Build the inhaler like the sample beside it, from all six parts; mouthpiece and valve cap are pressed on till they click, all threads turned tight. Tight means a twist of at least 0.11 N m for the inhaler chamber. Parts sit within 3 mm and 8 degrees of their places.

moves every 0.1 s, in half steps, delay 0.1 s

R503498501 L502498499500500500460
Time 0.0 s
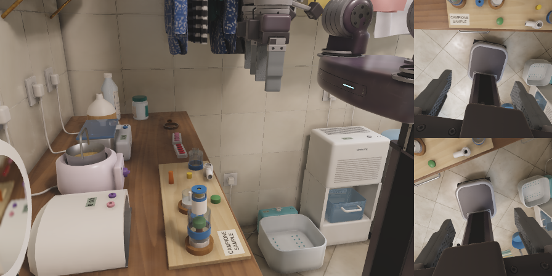C522 R530535461500600501497499600094e575426472 L530534404500600500497500600094e576426391

R503498512 L491498508500500500460
R501500534 L472500519500500500460
R499500563 L448504534500500500471
R497500587 L426510547
R496498597 L412520555
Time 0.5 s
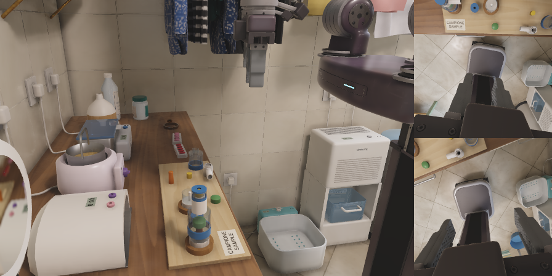C522 R530535475501600500497500600094e575425476 L518535412501600500497500600032e567430395

R497498594 L412528555
R499498579503500501500 L415536553
R501498557 L419544551
R501498534 L423554547
L428562544
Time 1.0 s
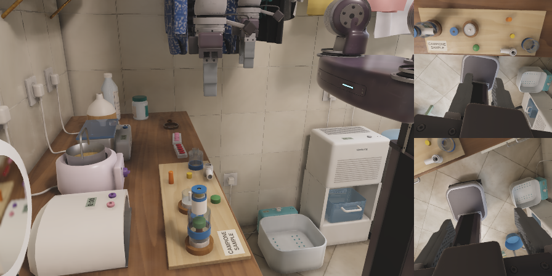C522 R529535491501600500497500600094e575426482 L496547426501600499497501600032e548445404

L433570541
L437576539
L443584533
L450590529
L459596526
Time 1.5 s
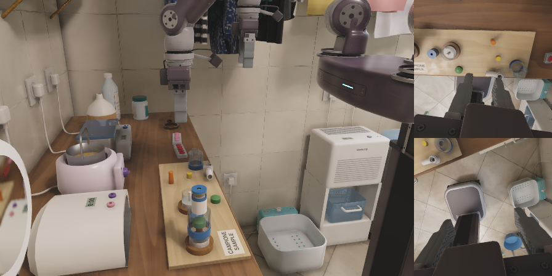C522 R529535491501600501497499600094e575426482 L481566435501600500497500600032e533469412

L466598522
L476596514
L484592509
L491576505
L497558502
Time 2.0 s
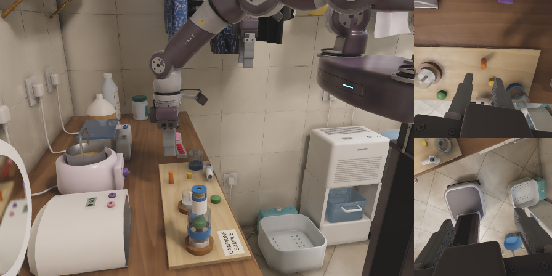C522 R529535491501600501497499600094e575426482 L475590438501600500497500600032e527494415

L500534500
hold
hold
R502498499
hold
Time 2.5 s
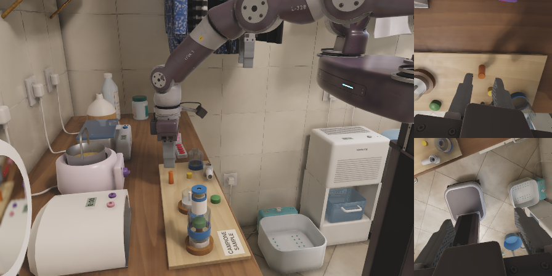C522 R529535491501600501497499600094e575426482 L475595439500600500497500600032e527498415

hold
R502496496 L502496496
hold
hold
hold
L503510498
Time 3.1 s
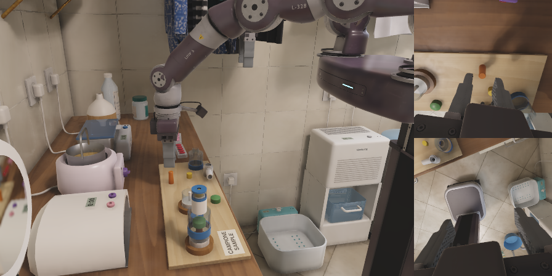C522 R529535491501600501497499600094e575426482 L475595438500600500497500600032e527497415

L503524498
L505532497
L503532498
R503498498 L503526498
L502518499
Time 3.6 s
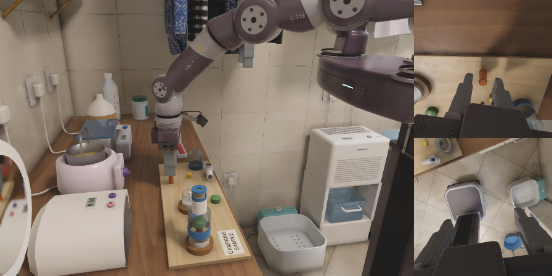C522 R529535491501600501497499600094e575425482 L476602438500600500497500600032e527504415

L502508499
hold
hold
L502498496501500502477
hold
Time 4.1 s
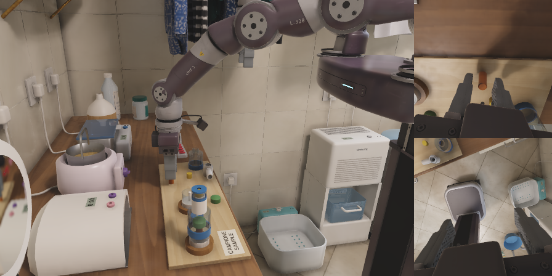C522 R530535491501600501497499600094e575425482 L476603438500600500497500600018e527505415

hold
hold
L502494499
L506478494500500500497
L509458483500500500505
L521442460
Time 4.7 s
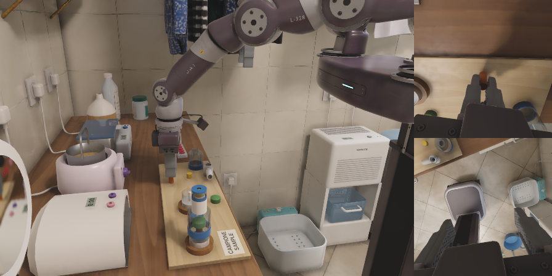C522 R529535491501600501497499600094e575425482 L476601437499600501497499600012e527499414

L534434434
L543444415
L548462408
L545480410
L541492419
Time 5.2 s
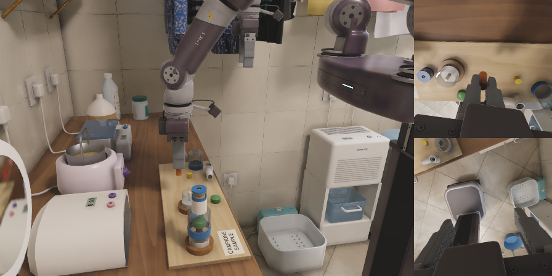C522 R530535491501600501497499600094e575426482 L485588419499600501497499600012e529477404

L531506438
L522514457
L511510480
L505504493
L503500498
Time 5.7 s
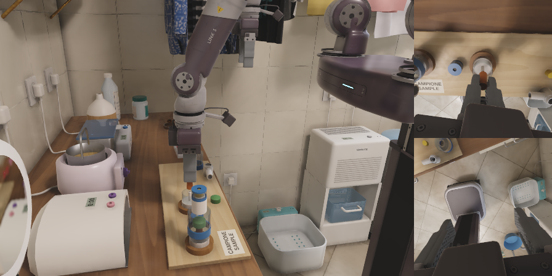C522 R530535491501600501497499600094e575425482 L490590407500600500497500600012e529475399

hold
hold
L502502499
L502506499
L502510499
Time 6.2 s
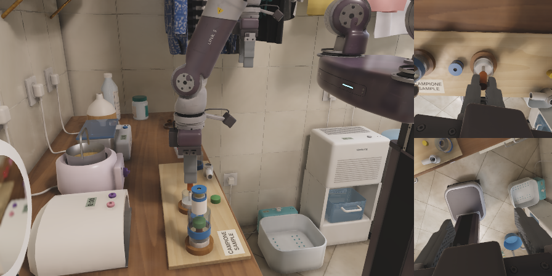C522 R530535491501600501497499600094e575425482 L490591407500600500497500600012e529476399

L500510500
L500510500
L502508499
L503508498
L502508499
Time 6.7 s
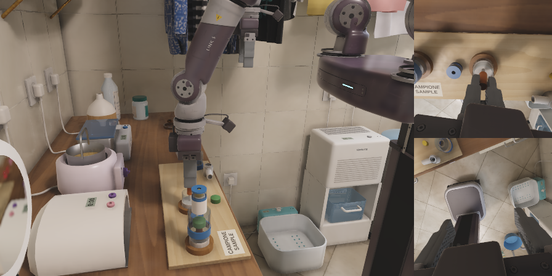C522 R530535491501600501497499600094e575425482 L490594407500600500497500600012e528478399

L502510499
L502510499
L502510499
L502508499
L503508501
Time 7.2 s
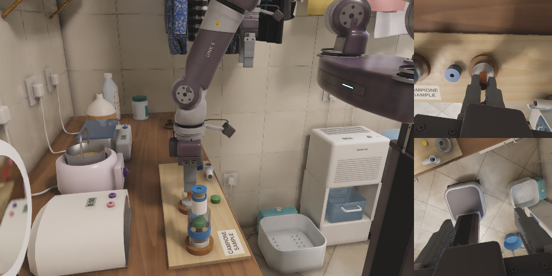C522 R530535491501600501497499600094e575425482 L490597407500600500497500600012e527481399

L503508501
hold
hold
hold
L502498499500500500530
hold
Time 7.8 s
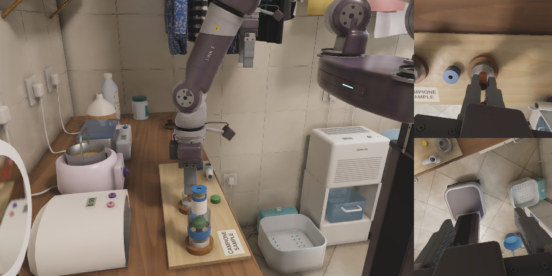C522 R530535491501600501497499600094e575425482 L490598407500600500497500600012e527482399

hold
hold
L502490499
L502474499
L507462500
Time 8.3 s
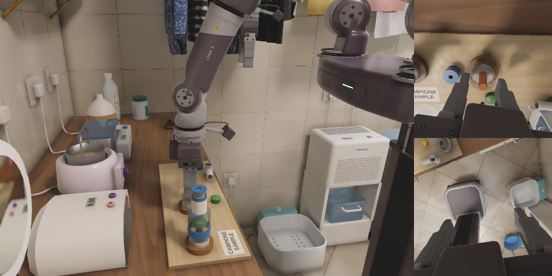C522 R530535491501600501497499600094e575425482 L490597407500600500497500600042e527480399

L516458504
L535470517
L559492531
L568522534
L557546527
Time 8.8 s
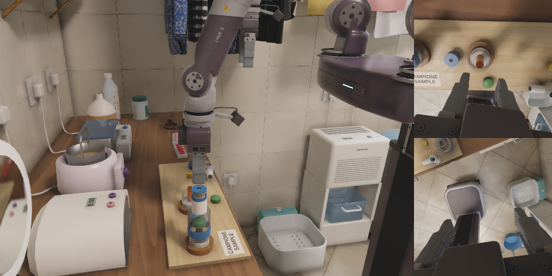C522 R530535490501600501497499600094e575425482 L499591412499600500497500600042e532473403

L537554516
L520548507
L508532502
hold
L502502499
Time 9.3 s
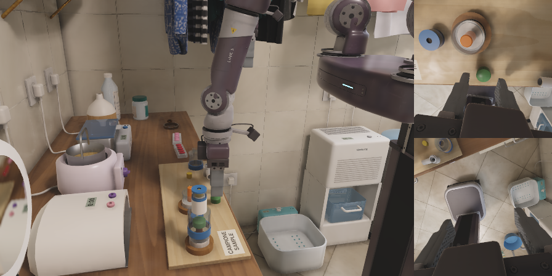C522 R529535491501600501497499600094e575426482 L506603415500600500497500600042e531480406

L502498499
hold
L502506499
L500520500502498499500
L501528502
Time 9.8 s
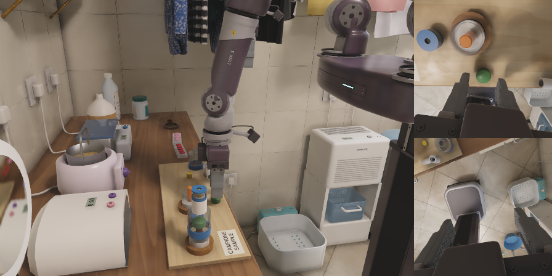C522 R530535491501600501497499600094e575426482 L506605415500600501497499600042e530482406

L502528499500500500500
L502518499
hold
hold
hold
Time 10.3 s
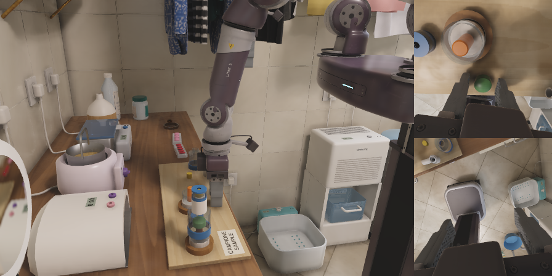C522 R530535491501600501497499600094e575425482 L506609415500600501497499600042e530486407

L502498499500500500478
hold
hold
hold
L502488499
L498466497500500500494
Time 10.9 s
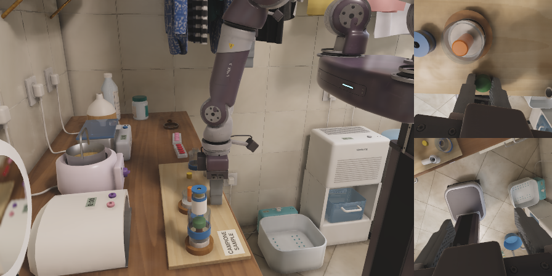C522 R530535491501600501497499600094e575426482 L506608415500600501497499600025e530486407

L486442492
L472424484
L454424476
L442444467500500500500
L443472468
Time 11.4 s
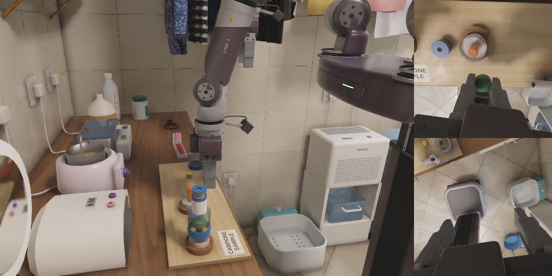C522 R530535491501600501497499600094e575426482 L498593412500600501497499600025e530474401

L456500477
L475510484
L490506494
hold
hold
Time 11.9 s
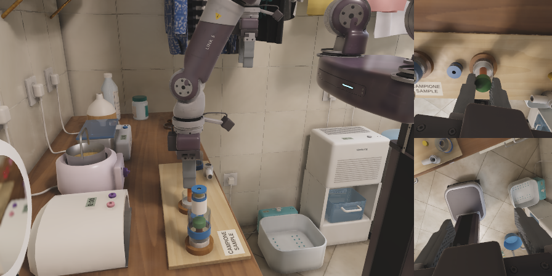C522 R530535491501600501497499600094e575425482 L490593407500600501497499600025e528477398

hold
hold
hold
L502500499
hold
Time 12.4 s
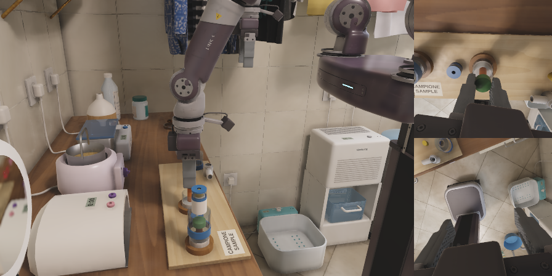C522 R530535491501600501497499600094e575425482 L490593407500600501497499600025e528477398

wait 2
L502500499
L503504501
L503506501
L502508499
L502508499
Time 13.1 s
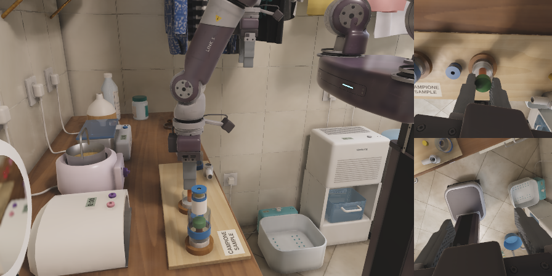C522 R530535491501600501497499600094e575425482 L490594408500600501497499600025e528479399

L502508499
L502508499
L502506499
L502504499
L502498499
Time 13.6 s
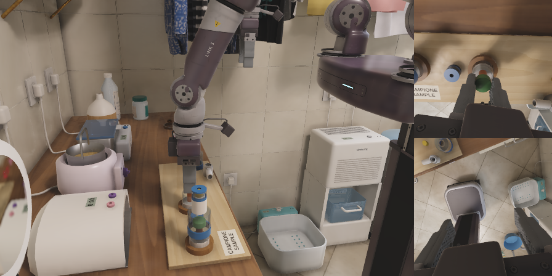C522 R530535491501600501497499600094e575425482 L490596407500600501497499600025e527480399

hold
hold
hold
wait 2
L503498501500500500535
hold
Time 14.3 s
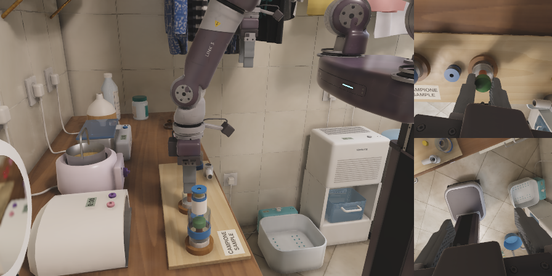C522 R530535491501600501497499600094e575425482 L490596408500600501497499600026e527480399

L502498499
hold
L503492501
L502474508500502500500
L502456524500504500500
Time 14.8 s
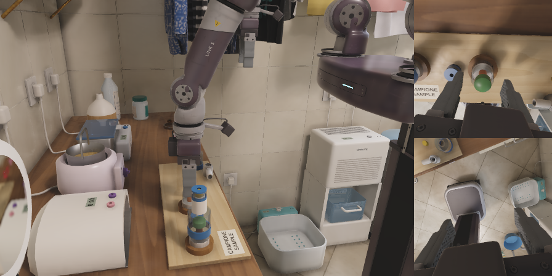C522 R530535491501600501497499600094e575425482 L490595408500600501497499600060e528478399

L503444554500506500500
L505446580500506500500
L506456598500506500500
L504468606500506500500
L505480608
